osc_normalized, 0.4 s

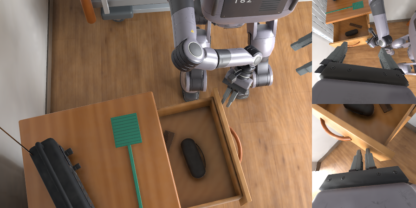R 403 -95 81, 54 -40 -75, -60 -80 -1, 13. L 390 89 393, 11 -74 -66, -96 10 -28, 94. Camera 938 -373 1536, -35 1 -94, 7 100 -2

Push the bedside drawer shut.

[0.107, -0.527, -0.002, -0.027, -0.020, -0.280, 0.70, 0.000, 0.001, 0.000, 0.000, 0.000, 0.000, -1.00]
